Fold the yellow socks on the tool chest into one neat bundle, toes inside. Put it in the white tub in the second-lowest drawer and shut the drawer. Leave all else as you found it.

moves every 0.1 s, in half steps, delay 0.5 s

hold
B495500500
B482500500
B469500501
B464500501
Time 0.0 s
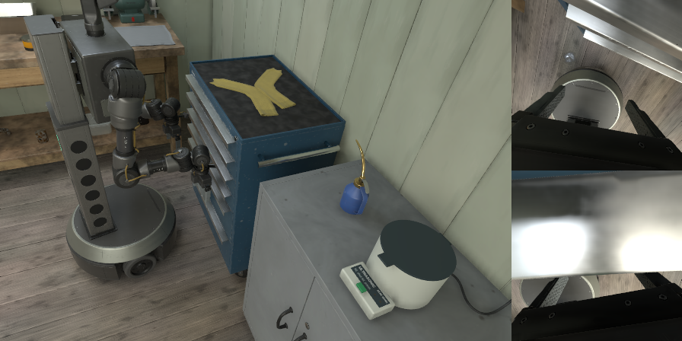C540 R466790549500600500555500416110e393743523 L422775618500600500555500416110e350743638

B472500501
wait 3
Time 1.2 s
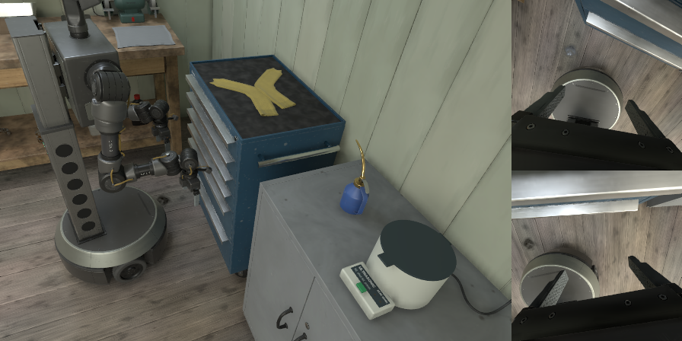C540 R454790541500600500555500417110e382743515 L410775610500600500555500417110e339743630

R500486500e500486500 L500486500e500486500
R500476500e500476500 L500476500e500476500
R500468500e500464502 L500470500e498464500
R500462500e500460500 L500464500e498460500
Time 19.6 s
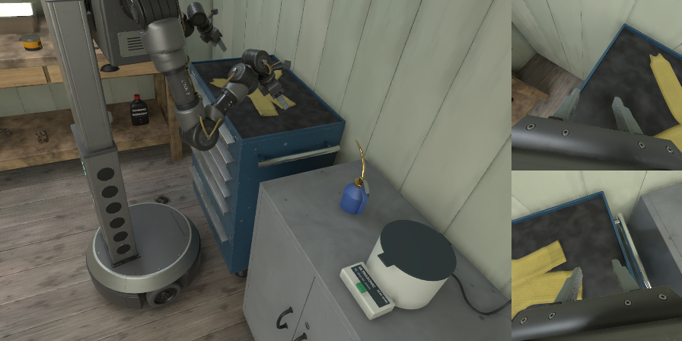C540 R544665550555581520535500406054e473662487 L478664668545578543569501427060e384656643

R509514546 L592514485502540501500
R506512539 L576514484501540503500
R506508535501498498500 L566510485499540502500
R507508530 L559510485499540502500
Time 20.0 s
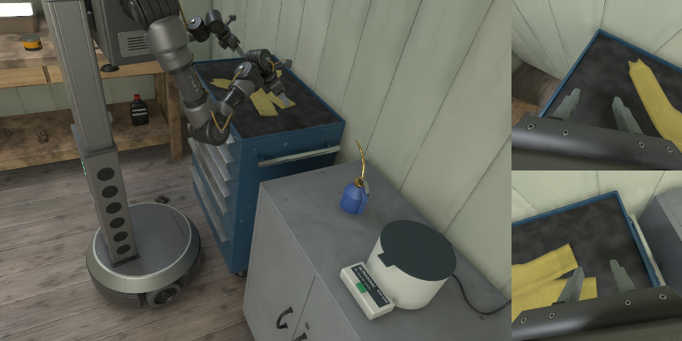C540 R547668561556580521536499407049e481658489 L500668666551575541562501421060e400655641

R509508527500500500497 L556510486498540503500
R506508528500500500500 L556510486500540504500
R506508528 L556510486498540503500
R505510529 L553510486498540503500
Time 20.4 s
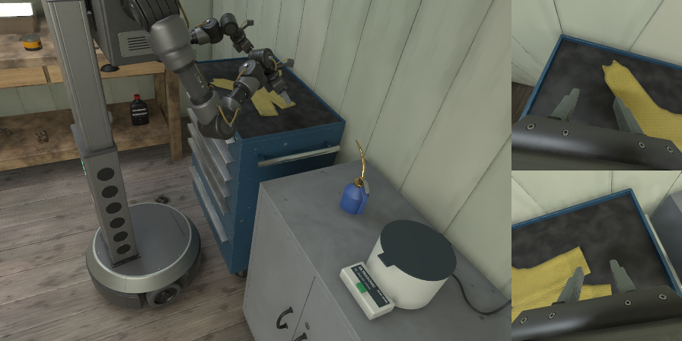C540 R549671570555580521536500407049e486656494 L519671663559576527540502408063e415653628

R506508528 L551508487498538503500
R506508525500498500500 L545506488500534504500
R504506519 L537504490500528504500
R502502511 L520502494499516502500
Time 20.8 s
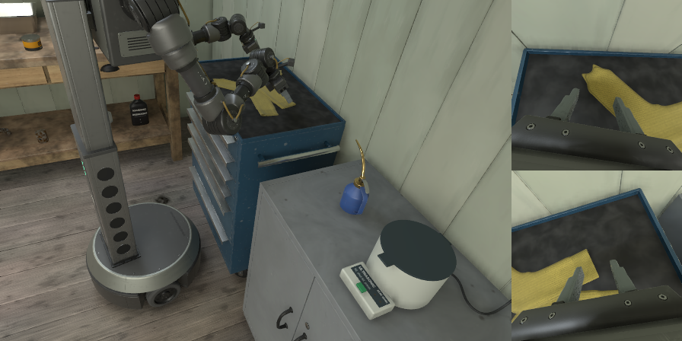C540 R551673576556580522536500407047e490654497 L530673660562578510514502401063e427647625

hold
hold
L497498501500500500500
L499500502
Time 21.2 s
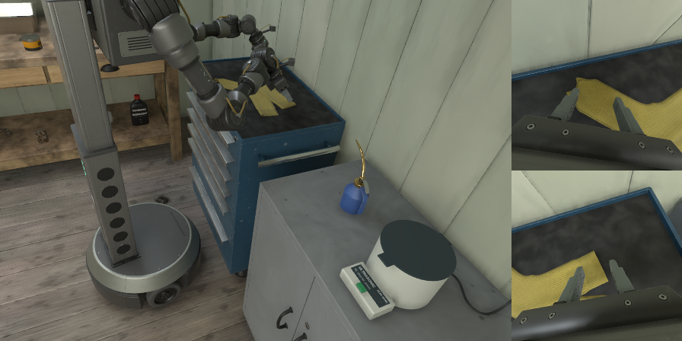C540 R552675582556580522537500407046e492653501 L541675657560580492486501401063e440633632

hold
hold
R502510504 L502508504
R505524508 L505522510
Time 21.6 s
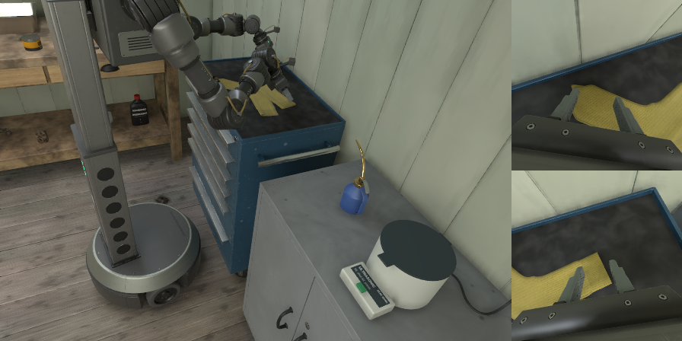C540 R552675583556580522537500407046e492652502 L543675657559580489481500402063e441631633

R508536510 L506534516
R509536508 L505538518
R506530506 L504532512
R502524504 L501522506
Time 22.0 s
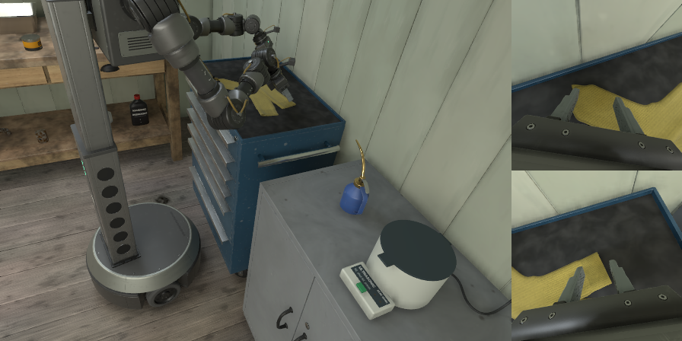C540 R552675583556580522537500407046e492652502 L543675657559580489481500402063e441631634

R500516500 L499516502
R498510499 L498510499
R498510499500500500500 L500508500
L500510500
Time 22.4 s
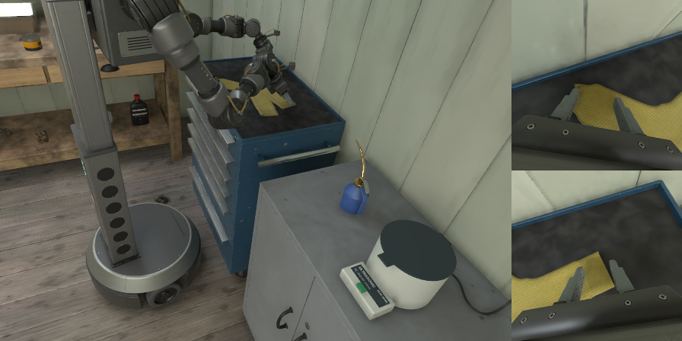C540 R554681584556580522537500407046e493652502 L544681659559580489481500402063e442628636

R499508502499500502494 L499510497501500503490
R498508503 L499510494501500503490
R498508506497500501488 L498508489501500503490
R497508508 L496508488500500500490
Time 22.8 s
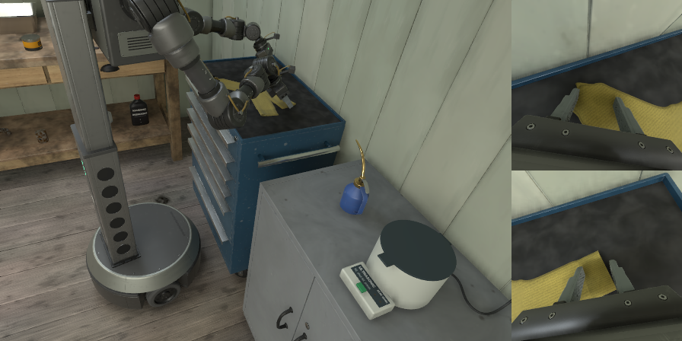C540 R554684585556580523537500407046e493652502 L544684660560580489481500402063e443626638

R498506506497500501493 L497508486500500500490
R497506508 L499508487502500501490
R497506508499500502494 L500508486501500503490
R497508508 L498510485501500503490
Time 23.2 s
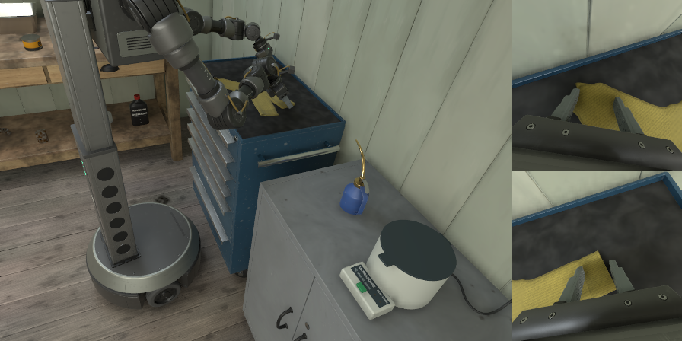C540 R554684585556580523537501407041e493652502 L544684660559580489481500402056e443626637

R497508508499500502494 L498508485499502502490
R497506508 L497508486500502500490
R498506511497500501493 L497508486500500500490
R496508514498500499493 L496508483501500503492
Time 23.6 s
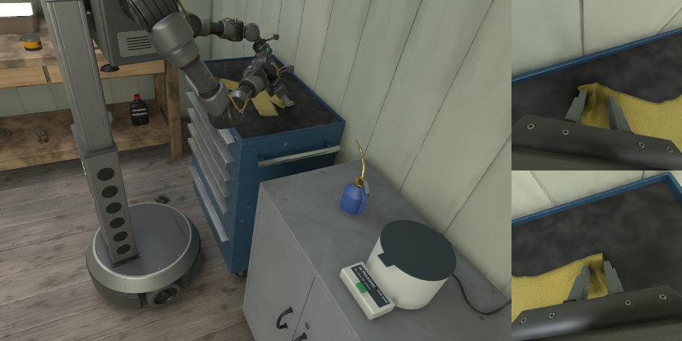C540 R553684586556580523537500407026e493652503 L544684657560579489482500402036e442629635

R496508514 L498508485501500503494
R497508508499500502495 L499510490
hold
hold
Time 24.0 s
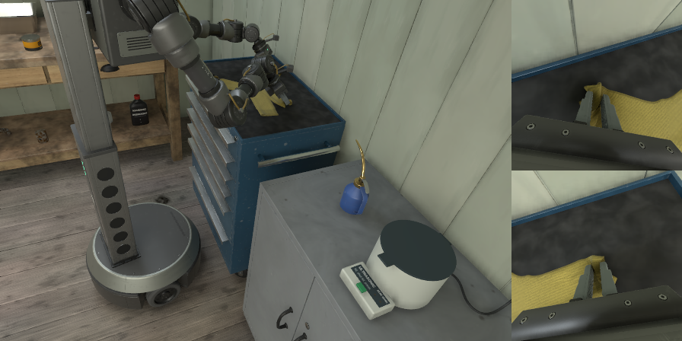C540 R552684588556580523537501407014e493651504 L543684655560579488481500402016e441631634

hold
R500492500497492498500 L493494496499494502500
R499474502495484497500 L487476494500486500500
R500446504493476493500 L476448489501476498500
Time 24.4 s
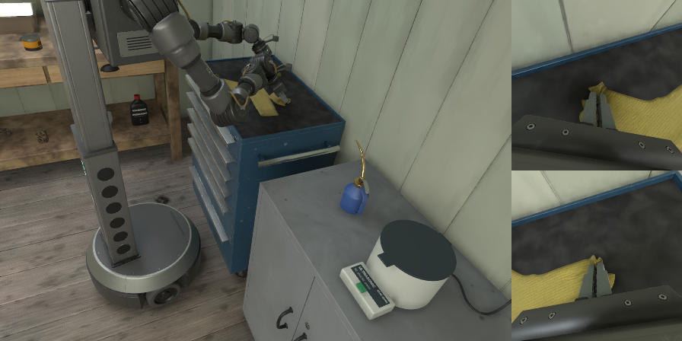C540 R552684590556579523537500407003e494651505 L543684652560580489481501402005e440633632

R496424507490468489500 L465424485503468495500
R495416508488464485500 L452416482503464495500
R495420508488462485500 L445420479502462494500
R495430511488464485500 L440428479502462494500
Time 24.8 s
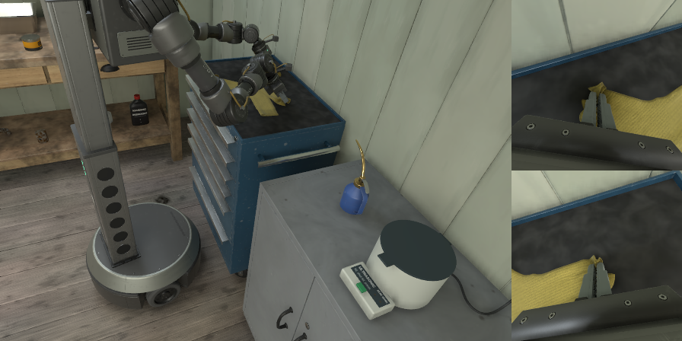C540 R552684590556579523538499408003e494651505 L542684652560580490482500402005e440634631

R497436512489464488500 L435434476502462494500
R495444511489464488500 L427440473502464497500
R494450510490466489500 L419448468502468497500
R492458509491470487500 L414458464502470497500
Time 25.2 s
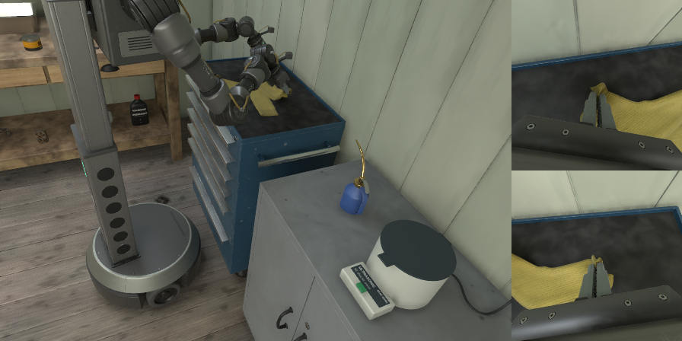C540 R551671591556577529555491417003e494651506 L536671650562578503501502400005e432644622

R491466506490474489500 L413468462502474497500
R482478495493480493500 L415478458501478498500
R474488481494484494500 L420488454501484498500
R459500464498490496500 L429498448500490500500
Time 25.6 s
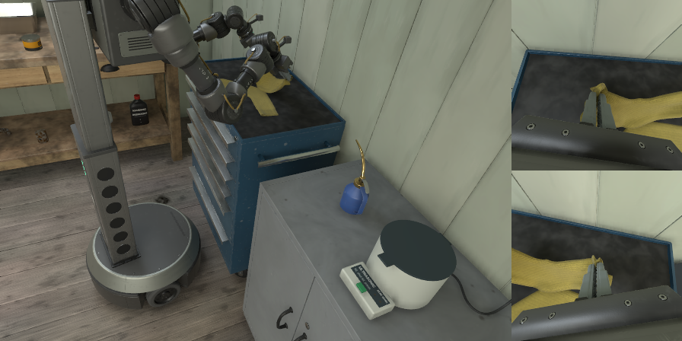C540 R551658593554575537573480435003e488653513 L524658645562576519526503404005e422651621

R451508450 L435508445
R449520449 L446520447500498500500
R457530456 L454530457
R470542469499500502500 L467542470499500502500
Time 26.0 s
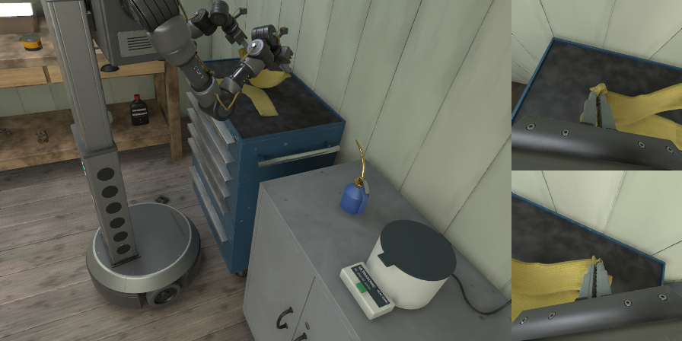C540 R548651594552574543582471450003e482654520 L507651638560574531543503410005e411653634

R483550482501500503500 L481552481
R502552501503500507500 L502554501498500503500
R518552516504500512500 L520552517498500503500
R530548528506500516500 L531548529497500505500
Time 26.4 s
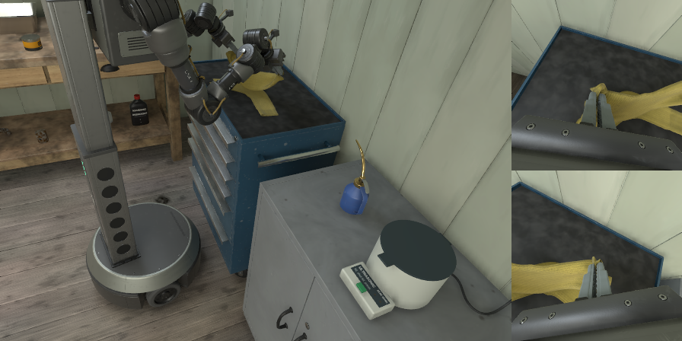C540 R540652586552573544583469454003e470659519 L494652628559573534547503412005e405652642

R532546535506500516500 L531548534497500505500
R532546535506500513500 L531546534497500505500
R532546532504500512500 L532548532497500505500
R531546529504500512500 L533546530
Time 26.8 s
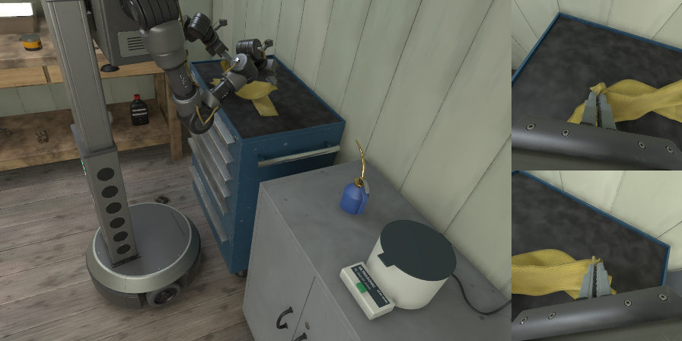C540 R536661582551574544584471454003e466662510 L490661624558574534548503412005e401651646

R532544528504500512500 L531546529498500503500
R528540527505500510500 L525540528498500503500
R521534523504500509500 L521534523
R511520512 L511520512499500502500
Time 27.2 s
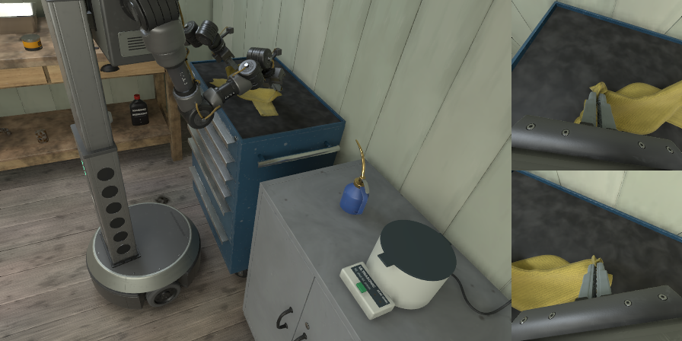C540 R542671588543577547586481453003e466660518 L496670630555577532547503412005e400653644

hold
hold
hold
hold
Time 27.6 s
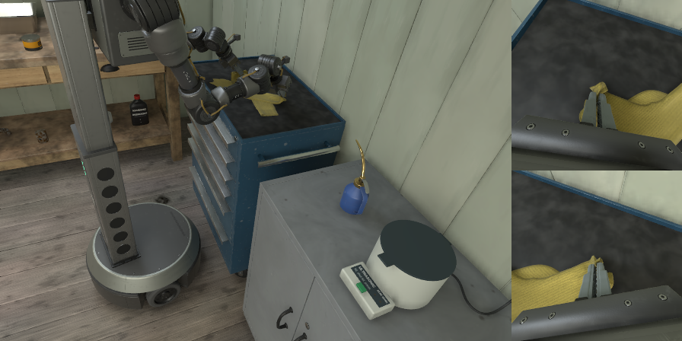C540 R548679594536579550587490452003e471658521 L502679636553579531547503412005e401654641

hold
hold
R500500500 L504488493
L508474484499498497500
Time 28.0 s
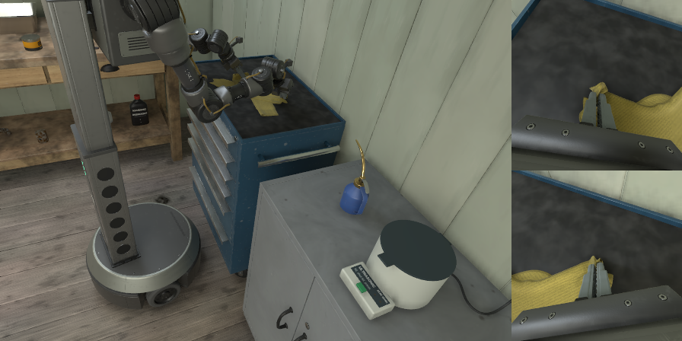C540 R549682595535579550587492452003e472657522 L504682637553579531547503412005e402654641

L515454469
L520444458501496498500
L526446443501496498500
L532456435499494497500
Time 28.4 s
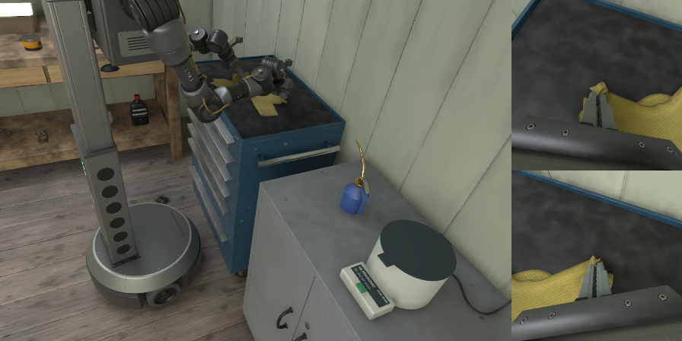C540 R549682595535579550587492452003e472657522 L504682637553579531547503412005e402654641

L534476431499494497500
L533492429499494497500
L530510434499496497500
L526522443499496497500
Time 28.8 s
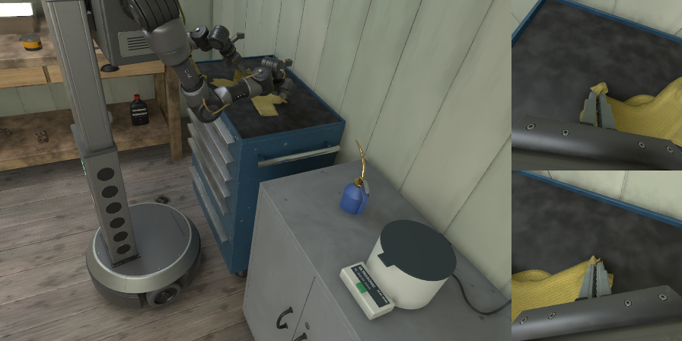C540 R549682595535579550587492452003e472657522 L506674632553579531549502413005e406653639

L523532453
L520536458501498498500
L516536463499498497500
L513528473499498497519
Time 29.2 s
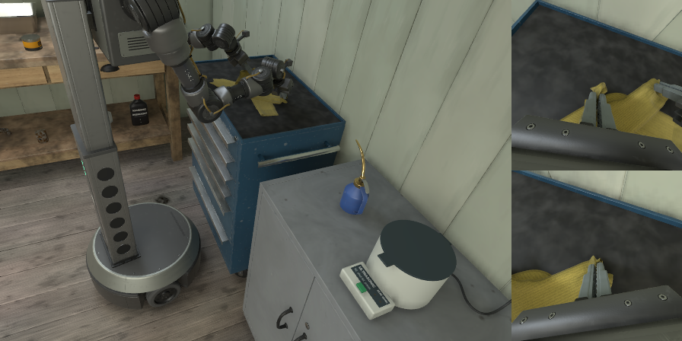C540 R549682595535579550587492452003e472657522 L513669619553578533552501415005e418648638

L508516484
hold
hold
hold
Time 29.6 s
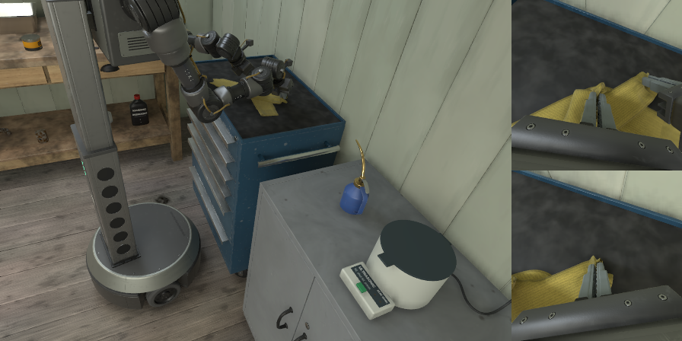C540 R549682595535579550587492452003e472657522 L517674609554577535554500416005e426644635

hold
L501500498
L506500490
L512498481
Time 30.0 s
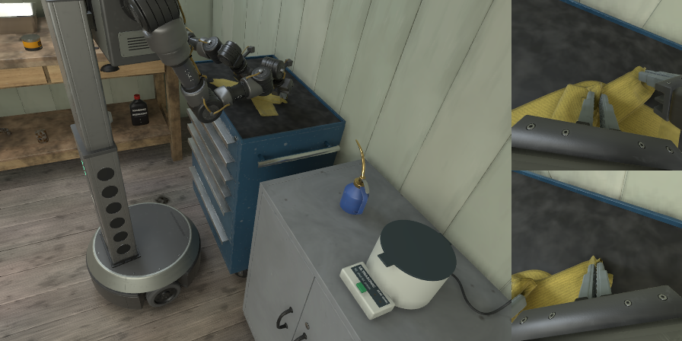C540 R549682595535579550587492452003e472657522 L519678605554576535555500416019e428643634

L509474486
L497448498499498502511
L469438516499492502500
L439452533498482503524
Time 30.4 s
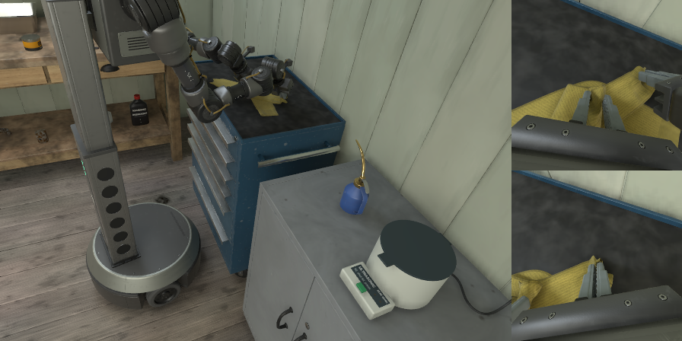C540 R549682595535579550587492452003e472657522 L519678605554576535555499416024e428643634

L413476547498472503500
L400498550495468504517
L394516551495466504500e442520539
Re507500493 L396524548494466506505e440520535
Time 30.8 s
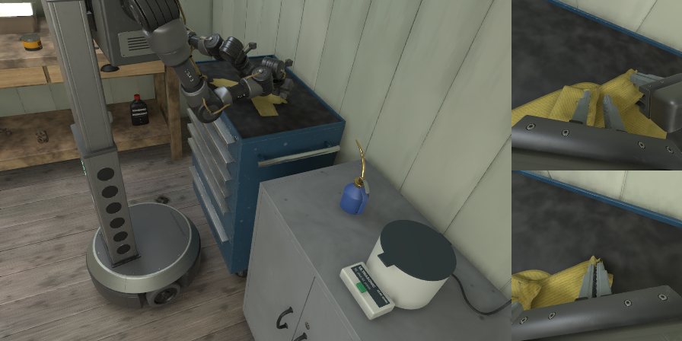C540 R550682595535579550587492452003e472657522 L520672603554577535555499417024e430642632

L399528547497466505500e442516536
L404532543497468505500e444510536
L425528533497476505500
L450520523498484503500
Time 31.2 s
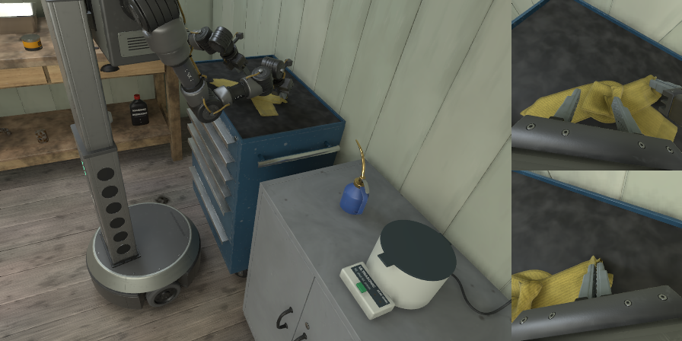C540 R549682595535579550588492452003e472657522 L503668612545579542569499428057e424644638

L475508513499492502500
L491504504
hold
hold
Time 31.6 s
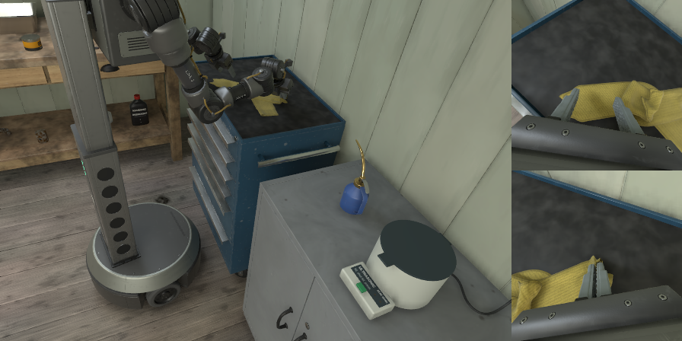C540 R550682595535579550587492452003e473657521 L485673620534581548583499444063e412647645

hold
L500508500
L501522498
L501534498
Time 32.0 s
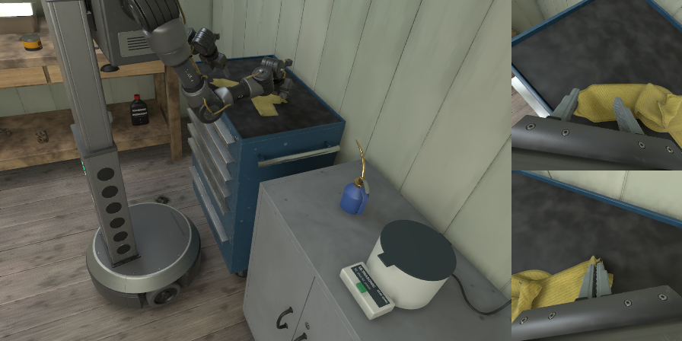C540 R549682595535579550587492452003e473657521 L480675623530582549585499448063e408648647

L501536498
L503530499
L500522500
L500514500
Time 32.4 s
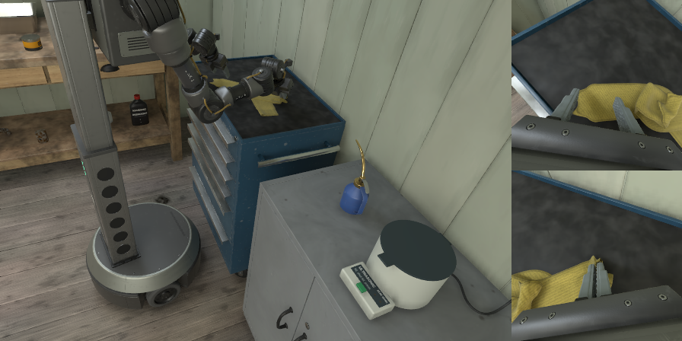C540 R549682595535579550587492452003e473657521 L480676622530582549585499448063e408648647

L500510500
L500506500
L500506500
L501506498500498500490
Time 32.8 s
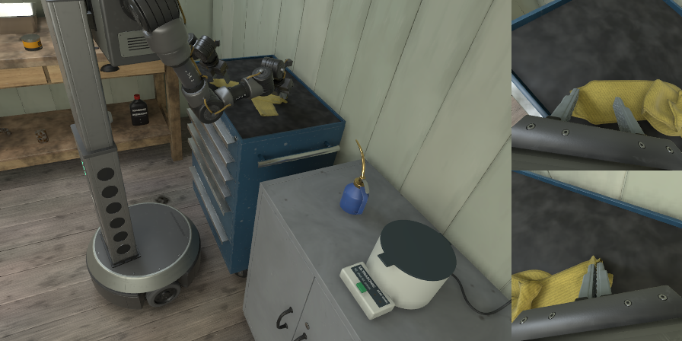C540 R549682595535579550587492452003e473657521 L480682622530582549585500448063e407649647

L505506496500498500490
L510504495500500500490
L513504494499502502490
R502500501 L513504494499500502490
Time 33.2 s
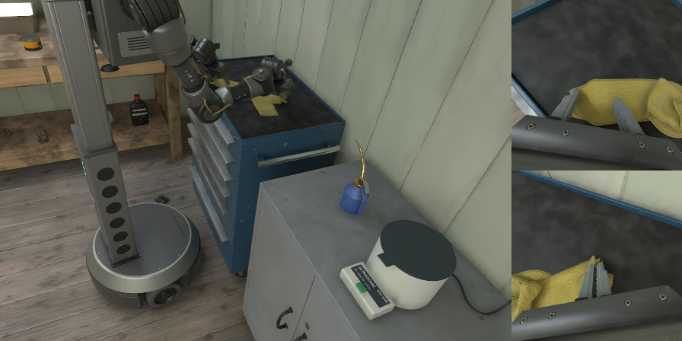C540 R549682595535579550587492452003e473657521 L480684622530582549585500448063e407649647

L511504493499500502490
L510506495500500500490
L510504495500500500490
L510504495500500500490
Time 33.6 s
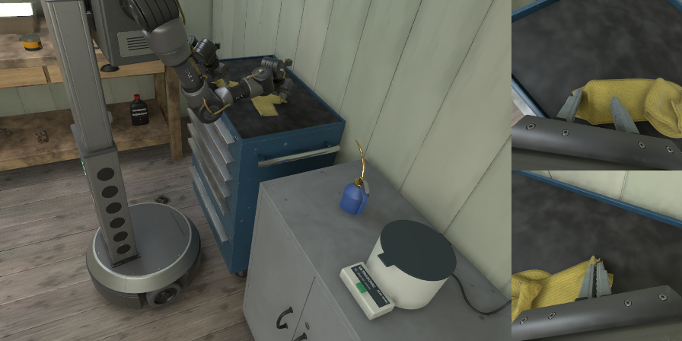C540 R549682595535579550587492452003e473657521 L481684621530582549586499448048e408649647

L511504493501500503490
L511504493501500503490
L514506492500500500492
L511504493500500500494
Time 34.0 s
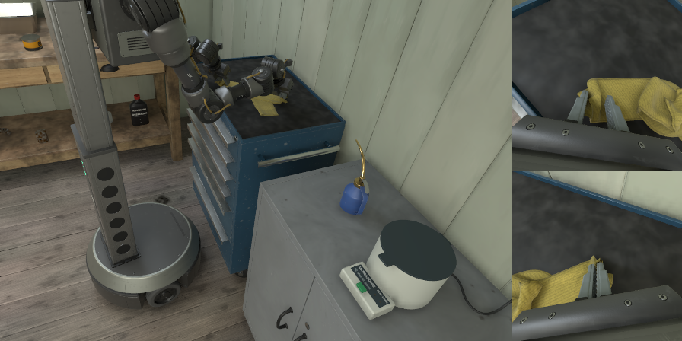C540 R549682595535579550587492452003e473657521 L484684620530582549586499448028e409649645

L508504495
hold
hold
hold
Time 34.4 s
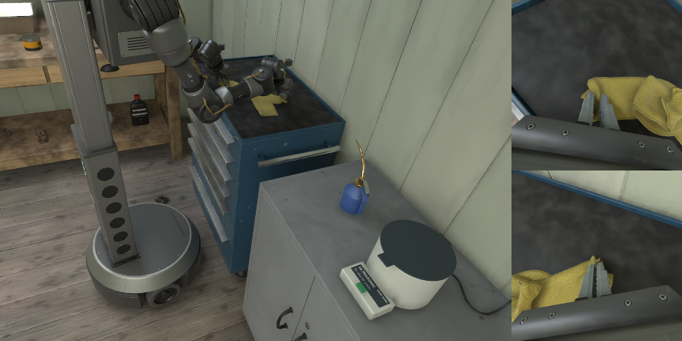C540 R549682595535579550587492452003e473657521 L486684619530582549586500448008e412649643

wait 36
L506490499
L512476496501502498500
L525452490504502498500
L533434485504502498500
L547432478507502497500
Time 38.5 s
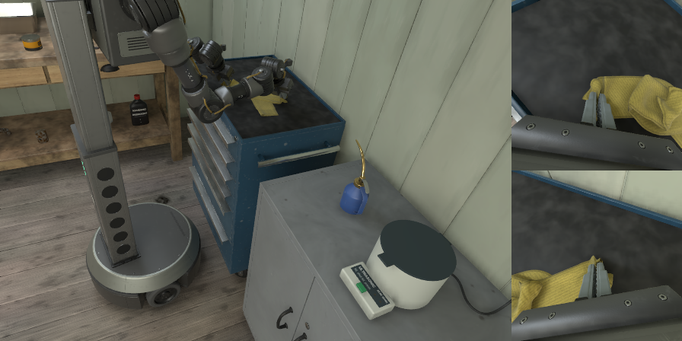C540 R549682595535579550587492452003e473657521 L487684618530582549586500448005e413648642

L558444473508504495500
L564472470508504495500
L563500471508504495500
L557524474507504497500
